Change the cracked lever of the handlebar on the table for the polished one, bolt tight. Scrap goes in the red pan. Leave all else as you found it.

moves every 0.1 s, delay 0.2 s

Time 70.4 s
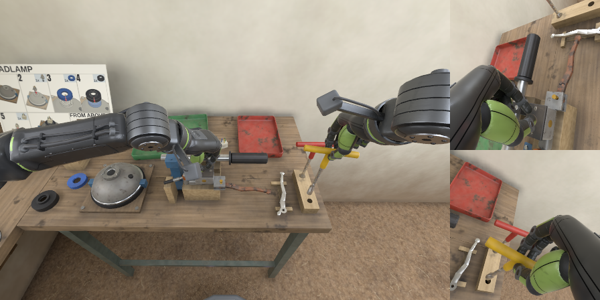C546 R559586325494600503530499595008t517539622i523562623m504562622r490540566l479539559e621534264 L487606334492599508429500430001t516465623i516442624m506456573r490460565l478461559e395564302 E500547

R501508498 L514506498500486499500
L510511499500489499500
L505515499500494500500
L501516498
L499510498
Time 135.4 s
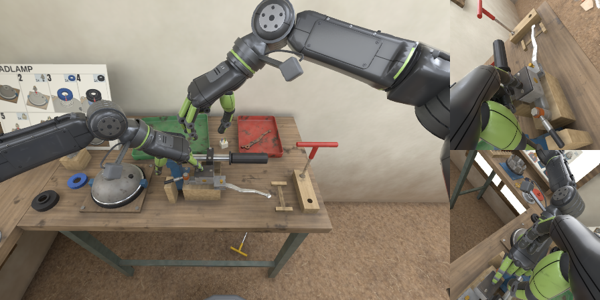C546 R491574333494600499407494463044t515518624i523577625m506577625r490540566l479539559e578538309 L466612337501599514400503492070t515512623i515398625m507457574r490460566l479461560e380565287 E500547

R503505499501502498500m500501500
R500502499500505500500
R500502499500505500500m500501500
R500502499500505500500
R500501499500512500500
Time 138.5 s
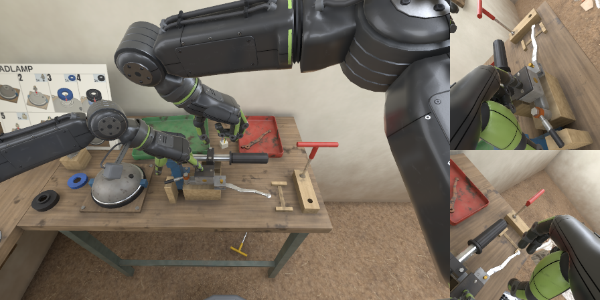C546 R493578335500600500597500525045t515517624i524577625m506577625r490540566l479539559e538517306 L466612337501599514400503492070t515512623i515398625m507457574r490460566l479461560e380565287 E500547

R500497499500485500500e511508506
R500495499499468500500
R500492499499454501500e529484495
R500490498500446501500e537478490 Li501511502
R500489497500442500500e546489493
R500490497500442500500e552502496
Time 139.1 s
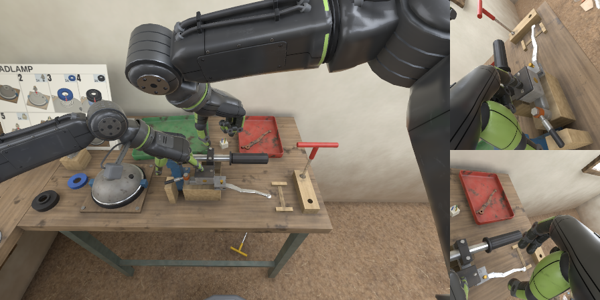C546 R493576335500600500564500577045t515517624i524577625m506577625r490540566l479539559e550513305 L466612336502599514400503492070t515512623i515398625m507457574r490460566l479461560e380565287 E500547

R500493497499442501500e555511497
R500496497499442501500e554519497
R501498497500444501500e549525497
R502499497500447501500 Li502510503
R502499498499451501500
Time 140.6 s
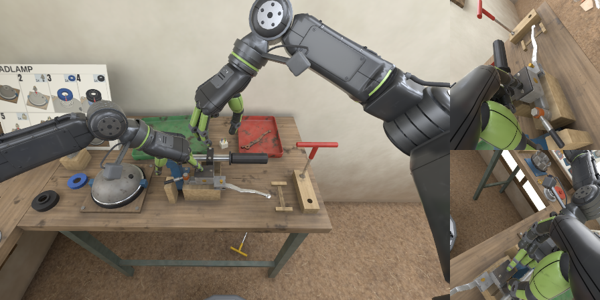C546 R494575333500600500417500444045t515517624i524577625m506577625r490540566l479539559e571552312 L466612336501599514400503492070t515512623i515398625m507457574r490460566l479461560e380565287 E500547

R501506499500520500500 Li502509502
R500503499500540499500e533498490 Li502510502
R500500499500550500500
R499498499501551500500 Li502511503
R498498499501550501500
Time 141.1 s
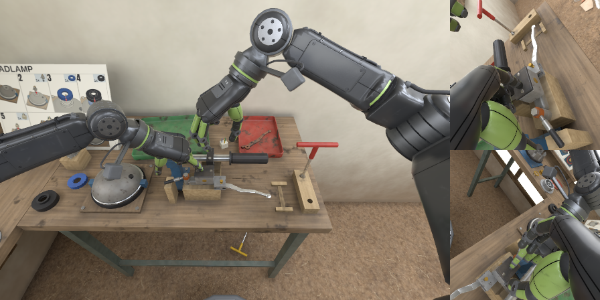C546 R493579333501600500401501483045t515517624i524577625m506577625r490540566l479539559e580552309 L466612336502599514400503492070t515512623i515398625m507457574r490460566l479461560e380565287 E500547

R498499499501548501500
R498499500500547501500e503477496
R498498500500547500500e495470499
R499499500500547500500
R499499501500549500500
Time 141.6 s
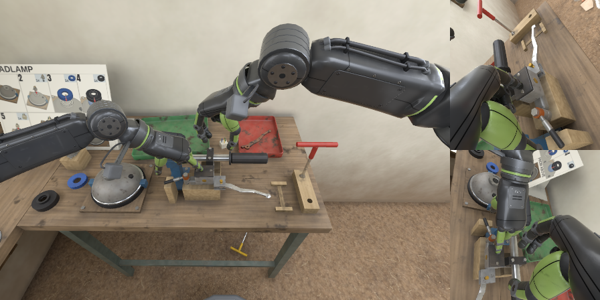C546 R492579333501600500425501566045t515517624i524577625m506577625r490540566l479539559e585541306 L466612337501599514400503492069t515512623i515399625m507457574r490460566l479461560e380565287 E500547

R499499501500552500500e464479509 Li502510502
R499499502501554500500
R500499502501554500500e452481507 Li502509502
R500499501500553499500e450473501 Li502510502
R501500500499554499500e448461492
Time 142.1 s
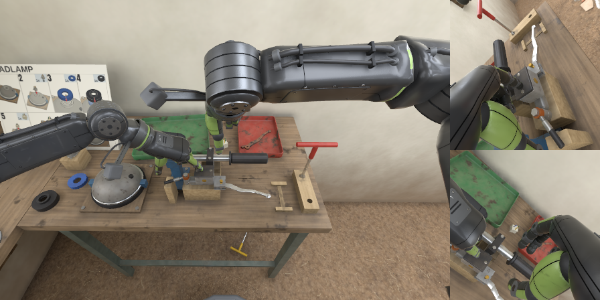C546 R492578335499600500510500599045t515517624i524577625m506577625r490540566l479539559e567530310 L466612337502599514400503492070t515512623i515398625m507457574r490460566l479461560e380565287 E500547

R502499500500555499500e449459486
R503498501500554499500e454477489
R503498501500549500500e466505500
R502499500500543500500
R502500499500527500500
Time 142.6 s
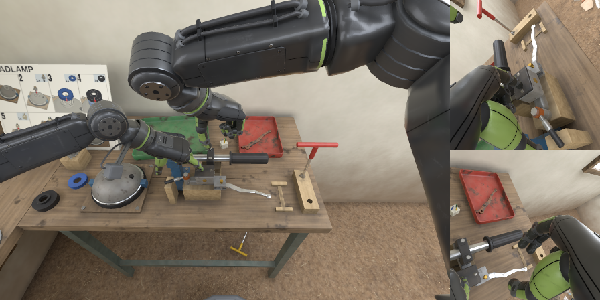C546 R493578335500600500588500547045t515517624i524577625m506577625r490540566l479539559e543518307 L466612337502599514400503492070t515512623i515397624m507457574r490460566l479461560e380565287 E500547

Li502511503
R502499499500501500500
R501499499
hold
hold
R501497499500484500500
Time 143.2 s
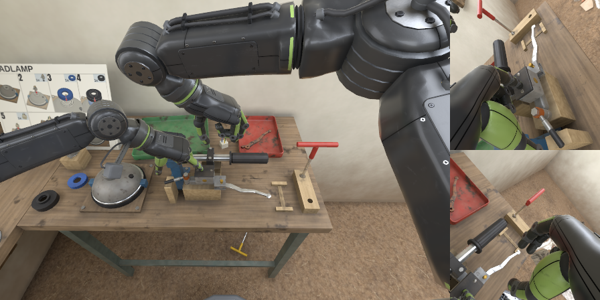C546 R493578335500600500597500525045t515517624i524577625m506577625r490540566l479539559e539520307 L466612337501599514400503492070t515512623i515398625m507457574r490460566l479461560e380565287 E500547

R500494499500468500500
R500491499500454500500e527478492
R500490498500446501500e536478490
R500489497500442500500e547491494
R500490497499442500500e553508499
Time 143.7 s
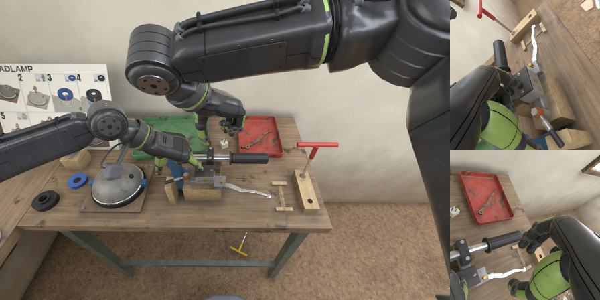C546 R493575335500600500564500577045t515517624i524577625m506577625r490540566l479539559e551513305 L466612337502599514400503492070t515512623i515398625m507457574r490460566l479461560e380565287 E500547

R500493497499442500500e555516500
R500496497499442501500e554522498
R501498497500445501500e548525496
R502499498500448501500
R502499498499451501500
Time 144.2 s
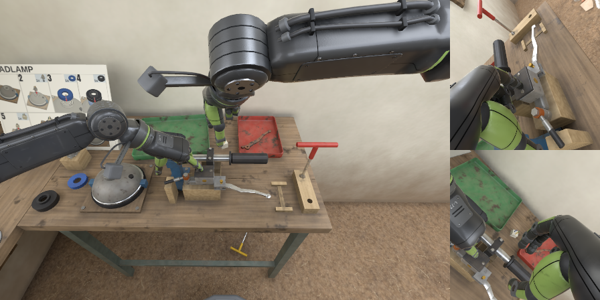C546 R492572334501600500463500593045t515517624i524577625m506577625r490540566l479539559e577521303 L466612337502599514400503492069t515512623i515399625m507457574r490460566l479461560e380565287 E500547

R501499499499453501500
R501499499499454501500
R501500499500454501500e498545512
R501500499500452501500e483557518
R502502499499448500500e471549518
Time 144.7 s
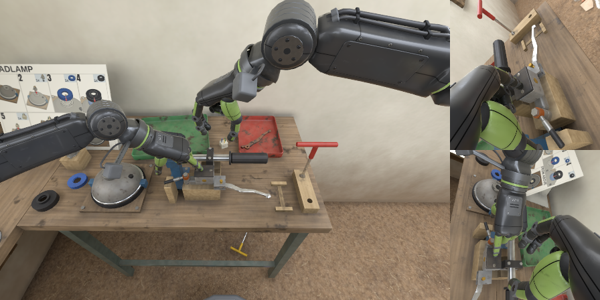C546 R493572333500600500405500531045t515517624i524577625m506577625r490540566l479539559e586539305 L466612337501599514400503492069t515512623i515399625m507457574r490460566l479461560e380565287 E500547

R503504499499444499500
R502507499500449500500
R501511499500457500500
R501512499500476500500
R500509499500499500500
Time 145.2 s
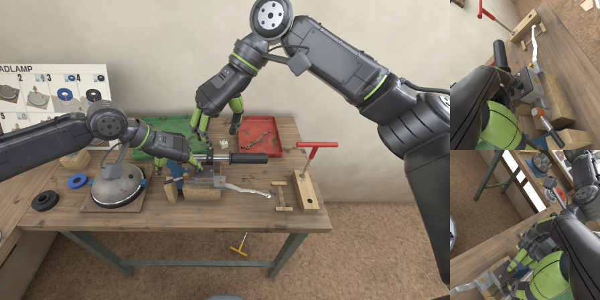C546 R494575333500600500418500443045t515517624i524577625m506577625r490540566l479539559e570554313 L466612336502599514400503492069t515512623i516399625m507457574r490460566l479461560e380565287 E500547

R500505499500522499500e519500495
R500502499500541499500
R500499499501551500500 Li501510502
R499499499501552500500
R498498499500551501500
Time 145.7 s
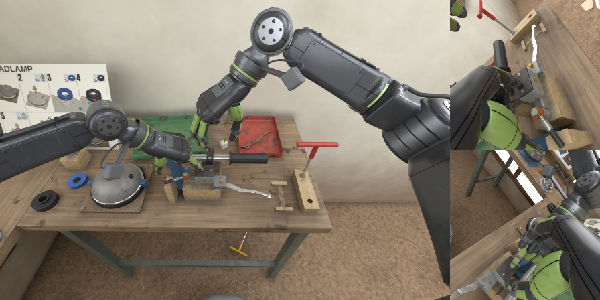C546 R493578333501600500400501494045t515517624i524577625m506577625r490540566l479539559e579554309 L466612336502599514400503492069t515512623i515399625m507457574r490460566l479461560e380565287 E500547

R498499499500549501500
R498499500501548500500e504477497
R499499501500548500500e494470500
R499498501500548500500
R499499500500549500500
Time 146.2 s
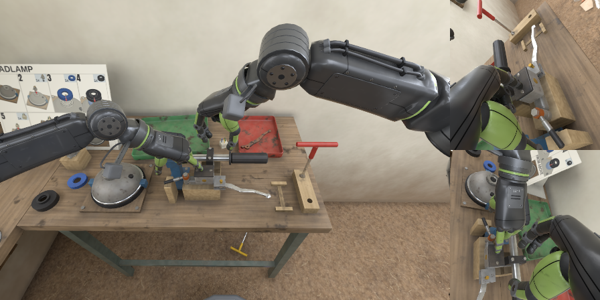C546 R493578334501600499434501575045t515517624i524577625m506577625r490540566l479539559e584544307 L466612337501599514400503492069t515512623i515399625m507457574r490460566l479461560e380565287 E500547

R499499501501552500500 Li502510502
R499499502501554500500
R499499501500554500500e452473505
R500500501500553499500e451457496
R502499501500554499500e449450488
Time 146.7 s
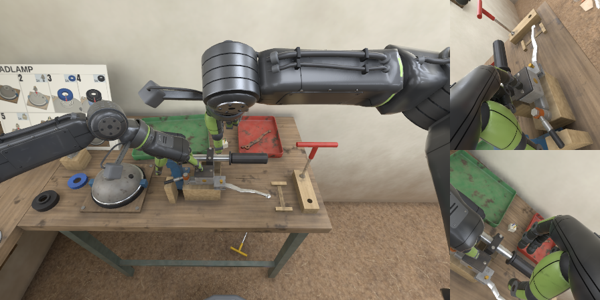C546 R492578335499600500524500597045t515517624i524577625m506577625r490540566l479539559e565532311 L466612337502599514400503492069t515512623i515399625m507457574r490460566l479461560e380565287 E500547

R503499500500554499500e449454482
R503498501500553500500
R502498501501549500500e468512504
R502500500500540500500
R502500499500523500500
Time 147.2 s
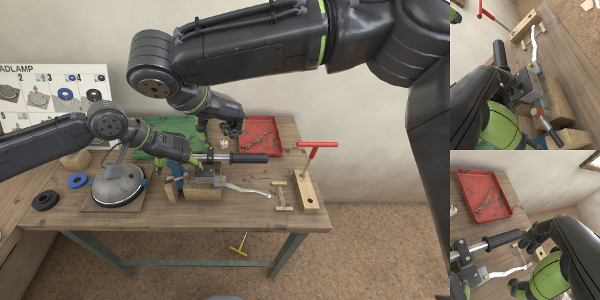C546 R493578336500600500590500544045t515517624i524577625m506577625r490540566l479539559e543519307 L466612337501599514400503492070t515512623i515398624m507457574r490460566l479461560e380565288 E500547

Li502510503
R501499499500501500500
R501499499
Li502510502
hold
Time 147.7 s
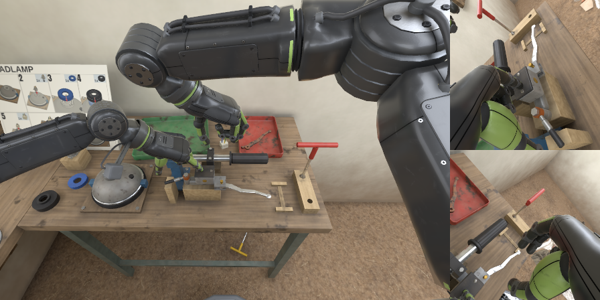C546 R493579335500600500597500524045t515517624i524577625m506577625r490540566l479539559e540521308 L466613337502599514400503492069t515512623i515399625m507457574r490460566l479461560e380565287 E500547

hold
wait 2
R501497499500484500500
R500494499500467500500e516483494
R500491499500454500500e523467485
R500490498500446500500e534471485
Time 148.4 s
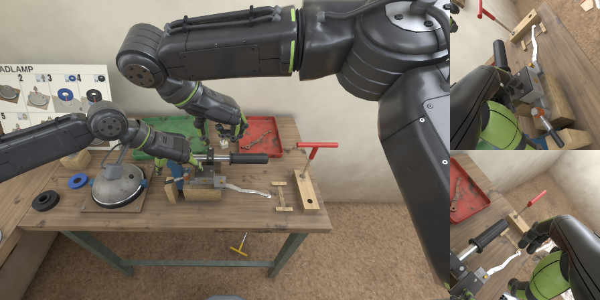C546 R493578335500600500592500540045t515517624i524577625m506577625r490540566l479539559e543518307 L466613336502599514400503492070t515512623i516398625m507457574r490460566l479461560e380565287 E500547

R500489497499443500500e547492494
R500490497499442500500e553507499
R500493498499442501500e556514499
R500496497500442501500e555520498
R501498497500445501500e549525497
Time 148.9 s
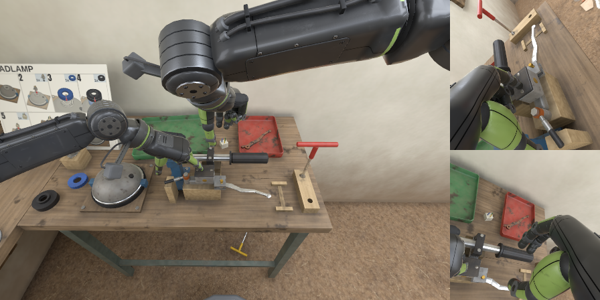C546 R492573334500600499504501600045t515517624i524577625m506577625r490540566l479539559e567514303 L466612337502599514400503492069t515512623i515399625m507457574r490460566l479461560e380565287 E500547

R502499497500447501500
R502499498499450501500
R502499499499453501500
R501500499499455501500
R501500499500454500500e498547514
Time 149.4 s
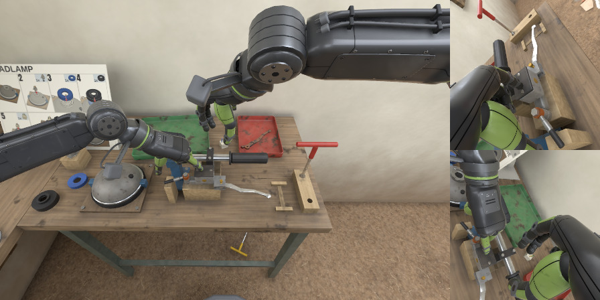C546 R493572333501600500425500567045t515517624i524577625m506577625r490540566l479539559e586528302 L466612337502599514400503492069t515512623i515399625m507457574r490460566l479461560e380565287 E500547

R501499499500452500500e486560519
R502502500499449500500
R502504500499446500500
R502507499500449500500
R501511499500458500500
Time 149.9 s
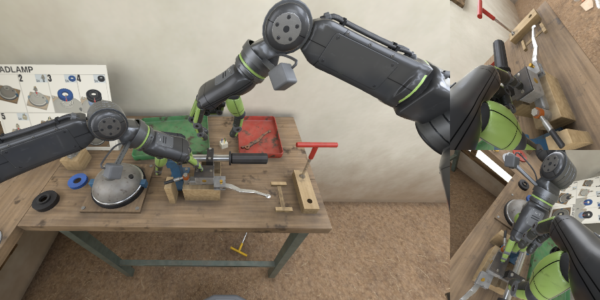C546 R493573333500600500401500483045t515517624i524577625m506577625r490540566l479539559e577550310 L466612337501599514400503492069t515512623i516399625m507457574r490460566l479461560e380565287 E500547

R501512499500475500500
R501510499500496500500
R501506499500520499500
R500502499500540499500
R500499499501550500500 Li501510502
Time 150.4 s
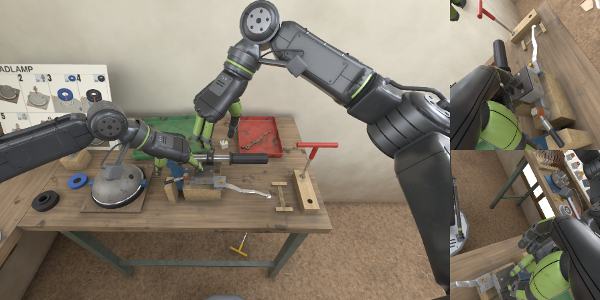C546 R494578333500600500418500443045t515517624i524577625m506577625r490540566l479539559e572554312 L466612336502599514400503492070t515512623i516398625m507457574r490460566l479461560e380565287 E500547

R499498499501552501500
R498498499501551501500e524482489
R498499499500549500500
R498499500500548500500
R498499501500548501500e496473499
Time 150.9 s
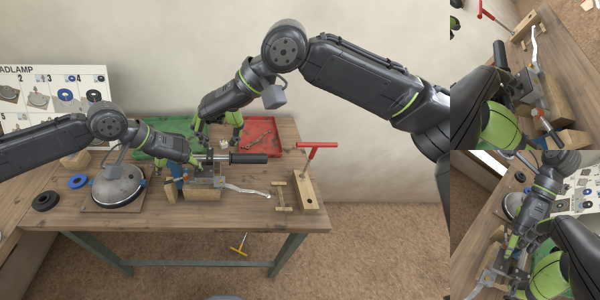C546 R493578333501600500404501529045t515517624i524577625m506577625r490540566l479539559e586547306 L466612337502599514400503492069t515512623i515399625m507457574r490460566l479461560e379565287 E500547

R499499501500548501500
R499499500500550500500
R499499500500552499500
R499499502501554499500e455480510
R500499502500554500500e452480507 Li502510503
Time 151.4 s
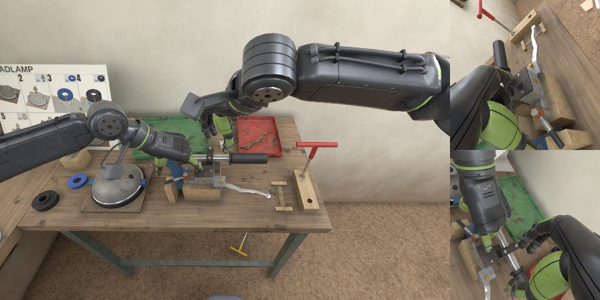C546 R492578334500600499472501596045t515517624i524577625m506577625r490540566l479539559e576535309 L466612337501599514400503492069t515512623i515399625m507457574r490460566l479461560e380565287 E500547

R501499501500554500500e450467499
R502500500500554499500e448454489
R502499500500554499500e448457484 Li502510502
R502498501500553499500e454479489
R502498501500549500500e467510503 Li502509502
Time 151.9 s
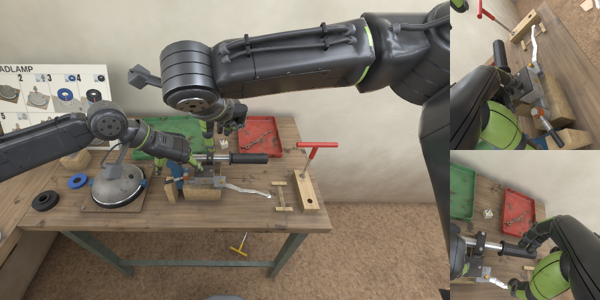C546 R493579335500600500558500581045t515517624i524577625m506577625r490540566l479539559e550517307 L466612337502599514400503492069t515512623i515399625m507457574r490460566l479461560e380565287 E500547

R503499500500542500500
R503500500500525500500 Li502510502
hold
R501499498500501500500
hold
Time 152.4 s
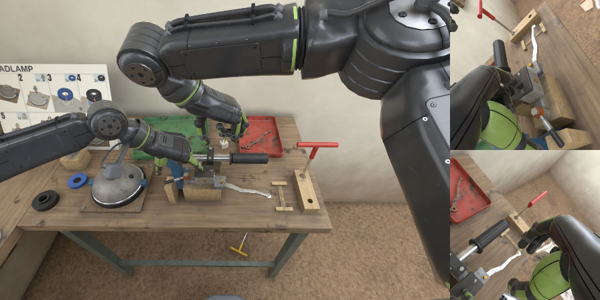C546 R494578335500600500597500525045t515517624i524577625m506577625r490540566l479539559e540521308 L466612336502599514400503492069t515512623i516399625m507457574r490460566l479461560e380565287 E500547

hold
hold
R501499500500497500500
R500497499500485500500
R500494499500469500500e515484494 Li502510503
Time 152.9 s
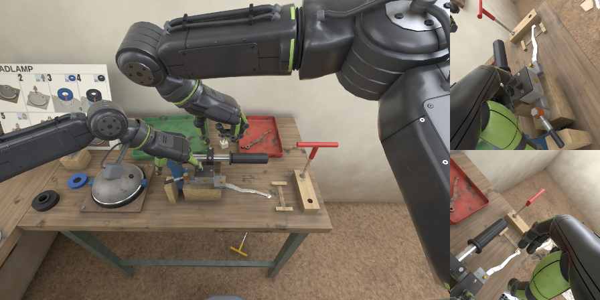C546 R493578335500600500596500526045t515517624i524577625m506577625r490540566l479539559e540521308 L466612337502599514400503492069t515512623i515399625m507457574r490460566l479461560e380565287 E500547

R500492499500455500500e523467485
R500490498500446500500e535471486
R500489497499442500500e547492495 Li502510502
R500490497499441500500e554507499
R501493497499442501500e556515499
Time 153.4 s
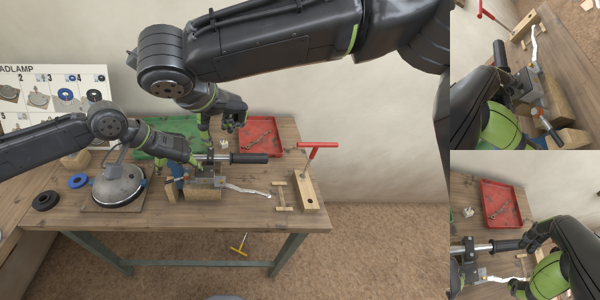C546 R493574335500600500545500589045t515517624i524577625m506577625r490540566l479539559e555511303 L466612337501599514400503492069t515512623i515399625m507457574r490460566l479461560e380565288 E500547

R500496497500442501500e555520498
R501498497500444501500e549525497
R501499497500447501500
R502499498499451501500
R502499499499454501500
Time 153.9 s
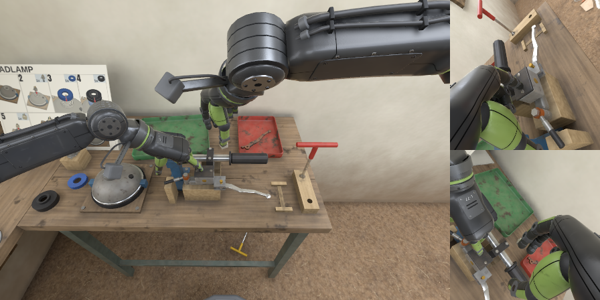C546 R492572333501600500446500584045t515517624i524577625m506577625r490540566l479539559e581522302 L466612337502599514400503492069t515512623i515399625m507457574r490460566l479461560e380565287 E500547

R501500500499455501500
R501500499500453500500e500547513
R501499499500451500500e485558519
R502502499499449500500e475550518
R502504499499446500500
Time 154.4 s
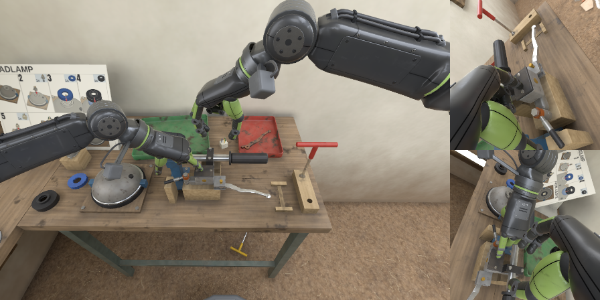C546 R493572333501600501401500513045t515517624i524577625m506577625r490540566l479539559e584543307 L466612337502599514400503492069t515512623i515399625m507457574r490460566l479461560e380565287 E500547

R502506500499450500500
R501511499499458500500
R501512499500475500500
R501510499500496500500 Li501510502
R501505499501520499500
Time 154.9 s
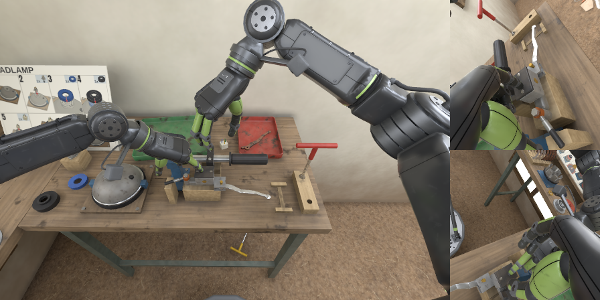C546 R494578333500600500421499439045t515517624i524577625m506577625r490540566l479539559e569555313 L466613336502599514400503492069t515512623i516399625m507457574r490460566l479461560e380565287 E500547

R500502499501539499500e533498490
R500500499500549500500
R499499499500552501500
R498498499501551501500
R498499499500549500500
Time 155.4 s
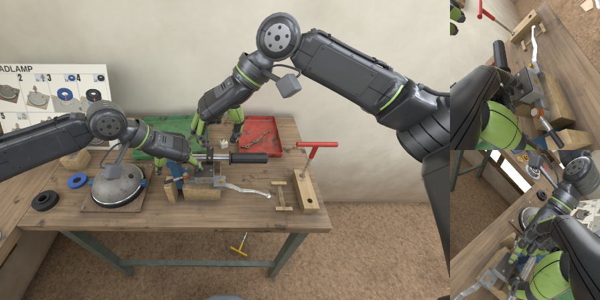C546 R493578333501600500400501502045t515517624i524577625m506577625r490540566l479539559e583552308 L466612336502599514400503492069t515512623i515399625m507457574r490460566l479461560e379565287 E500547

R498499500500548500500e504474496
R498499501500548500500
R499499501500548500500e485473503
R499499501500550500500 Li502509502
R499499501501552500500
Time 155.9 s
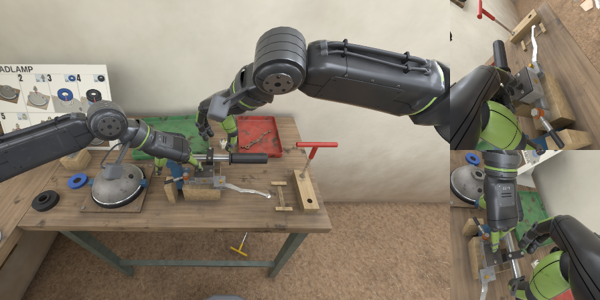C546 R493578334501600499439501579045t515517624i524577625m506577625r490540566l479539559e583539307 L466612337502599514400503492069t515512623i515399625m507457574r490460566l479461560e380565287 E500547

R499499501501554500500
R500499501500554500500e452480507
R501499501500553499500e450466499
R501499501500553499500e448454489
R502499501500554499500e448455483
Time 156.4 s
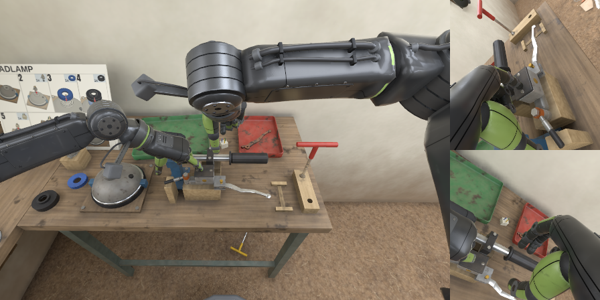C546 R493579335500600500540500592045t515517624i524577625m506577625r490540566l479539559e561527310 L466612337502599514400503492069t515512623i515399625m507457574r490460566l479461560e380565287 E500547

R503498501500554499500
R502498500501549500500e468512504 Li502510503
R502500500500541500500
R503500500500525500500
R502499499500509500500 Li502510502
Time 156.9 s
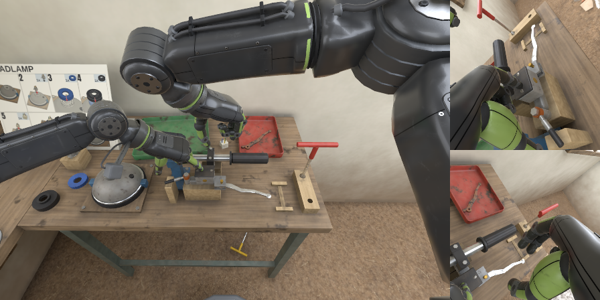C546 R493578335500600500595500533045t515517624i524577625m506577625r490540566l479539559e541521308 L466612337502599514400503492069t515512623i515399625m507457574r490460566l479461560e380565287 E500547

hold
Li502509502
hold
R501500499500500500500
hold
Li502510502
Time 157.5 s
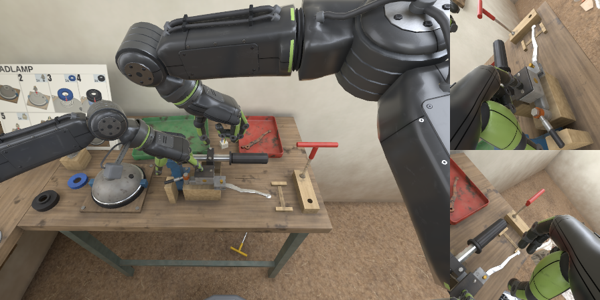C546 R493578335500600500597500525045t515517624i524577625m506577625r490540566l479539559e540521308 L466612337502599514400503492069t515512623i515399625m507457574r490460566l479461560e380565287 E500547

R501499500
hold
hold
hold
hold
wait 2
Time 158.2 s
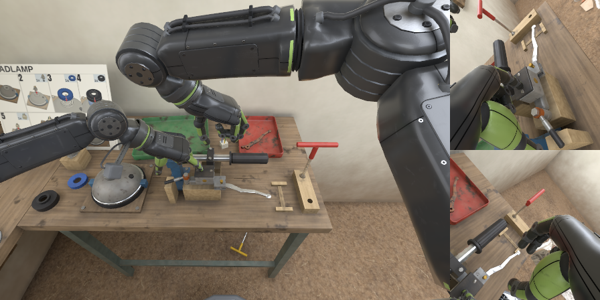C546 R493578335500600500597500525045t515517624i524577625m506577625r490540566l479539559e540521308 L466612337502599514400503492069t515512623i515399625m507457574r490460566l479461560e380565287 E500547

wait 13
Li501510502
hold
hold
hold
hold
hold
hold
hold
hold
Li502510502
hold
hold
Li502510503
hold
hold
R501499499
hold
hold
Li502509502
hold
hold
hold
hold
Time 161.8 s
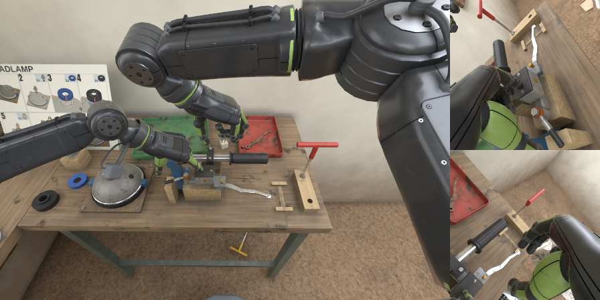C546 R493578335500600500597500525045t515517624i524577625m506577625r490540566l479539559e540521308 L466612337502599514400503492069t515512623i515399625m507457574r490460566l479461560e380565287 E500547

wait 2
R516497498500492500500t500505500i500495500m500495500e518491498 L499502499t500486501i500516502
R531495496500483500500e536477492 L499497498t500484502i500515501
R544493494500476500500t499500500i499500500m500499500e549468484 L499492498t500486500i500513500
R549492493500473500500t500509499i499496500m500496499r500500499l500500499e558473481 L499487497t500489500i500509500
R551491493500472500500t500501500i500498500m500498500r500500501l500499500e562477476 L498483496t500489500i500510500
R551492493499471500500t501508499i500495499m500495499r500500499l500500499e566486472 L497483494t500487500i500511500
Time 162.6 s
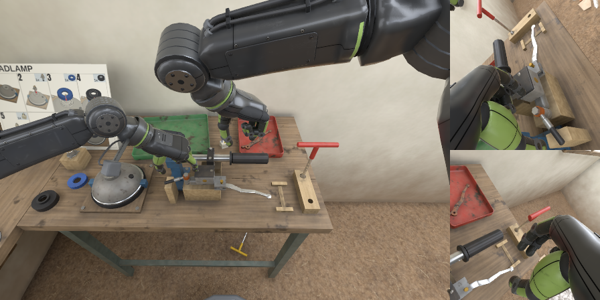C546 R510576333500600500584500554036t515522624i523573625m506573625r490540565l479539559e560510302 L465609336499599513400501492044t515494624i515414626m507457574r490460566l479461560e380563287 E500547

R550492493499471500500t500497500i500501500m500500501r500500501l500500501e570499470 L496484493t500489500i500510500
R550492493499471500500e573514468 L495484494t500491500i500506500
R550492493500471500500t500496501e574526464 L495484494t500493500i500506500
R551492493500472500500m500501500 L496485494t501493498i501513497r500500499l500500499
R548493494500474499500 L496486494t500498500i500503500r500500499l500500499
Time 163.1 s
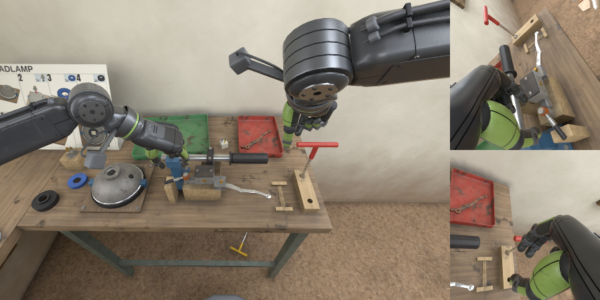C546 R536572330499600500543500590034t515523624i523571625m506571626r490540566l478539560e598512284 L462601333499599514400500492021t515478625i515428626m507457574r490460566l479461560e377559285 E500547

R544493494500475499500 L496488495t501491498i501510498m500500499r500500499
R535494495500479500500 L497490496t500501501i500496501m500500501r500500501l500500501
R526495496500485500500 L497493497r500500501l500500501
R514497498500492499500 Li499494501
hold
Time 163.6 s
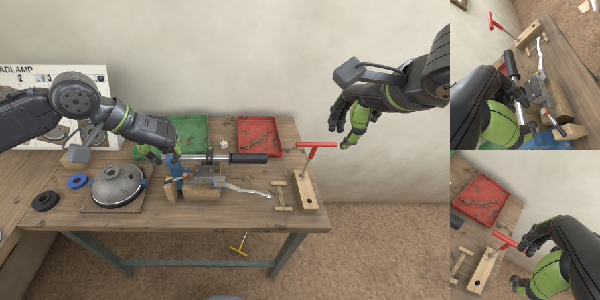C546 R557569327500600500504500600034t515522624i523572625m506571626r490540566l478539560e621530262 L460595332499599514400500492014t515474624i516433625m507457574r490460566l479461560e375557283 E500547

R500500499500499500500
hold
hold
hold
hold
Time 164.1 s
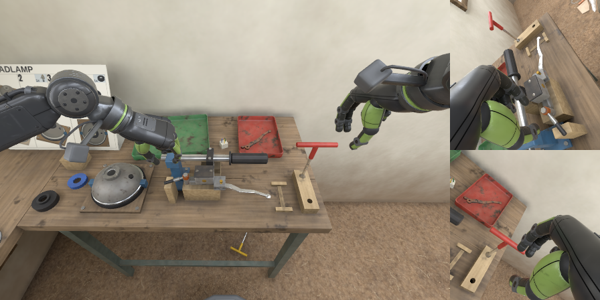C546 R558570327500600500501500600034t515522624i523572625m506571626r490540566l478539560e622532261 L460595331499599513400500492016t515475625i515431625m507457575r490460566l478461560e376557283 E500547

R499498499 L499499499
hold
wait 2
B500499498
B499498494
L500499499 B498495487
